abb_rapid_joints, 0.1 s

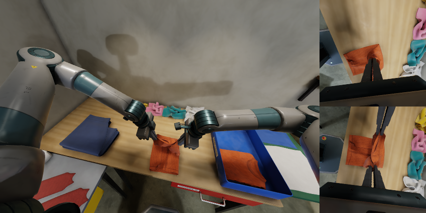R joints 83 33 -96 132 -115 75 11, 473 -44 135, 20 25 -95, 98 0 20, 6. L joints 106 35 -125 133 -114 51 14, 481 102 135, 19 -24 -95, 98 0 19, 4. Torso joints 741. Base. Camera 139 14 675, 75 12 -65, 16 -99 0
T_ROB_R: MoveAbsJ [82.9,32.8,-95.9,132.2,-115.4,74.9,11.1], vmax, fine, tool0;
T_ROB_R: g_MoveTo 6.5;
T_ROB_L: MoveAbsJ [106.4,34.8,-124.8,133.3,-113.8,50.9,14.0], vmax, fine, tool0;
T_ROB_L: g_MoveTo 4.0;
Set_torso [741.4];
Set_base [0.0,0.0,0.0];

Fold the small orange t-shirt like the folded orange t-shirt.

T_ROB_R: MoveAbsJ [79.6,32.2,-98.1,135.8,-121.8,76.5,15.6], vmax, fine, tool0;
T_ROB_L: MoveAbsJ [102.0,34.5,-125.2,137.4,-123.4,54.2,21.7], vmax, fine, tool0;
T_ROB_L: g_MoveTo 0.0;
Set_torso [739.4];
Set_base [0.0,0.1,0.0];
